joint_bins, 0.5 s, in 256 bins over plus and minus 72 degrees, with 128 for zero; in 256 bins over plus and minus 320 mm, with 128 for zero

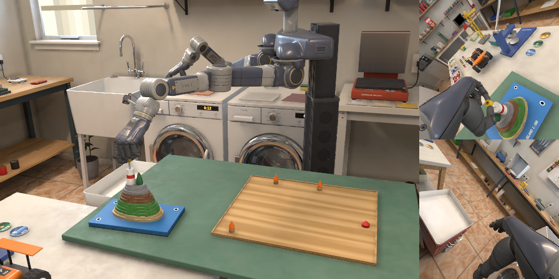R joints 39 76 -58 100 50 -98 43, 541 -174 243, 0 0 -100, 100 0 0, 96, tips 15 -12 123, 21 106 124, 4 106 125, -13 107 122, -28 104 102. L joints 29 93 92 14 -98 -56 9, 643 637 193, 0 -1 -100, -63 -78 1, 4, tips 17 -33 107, 18 -58 109, 7 -45 64, -10 -42 57, -22 -42 52. Torso joints 555. Base. Camera 403 1785 657, -1 -94 -33, -100 2 -3

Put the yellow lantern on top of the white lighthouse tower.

128 128 128 128 128 128 128 255 128 128 128 128 128 128 128 128 128 128 128 128 128 128 128 128 127 128 129 129 129 127 0 128 128 128 128 129 127 128 128 128 128 128 128 128 128 128 128 128 128 128
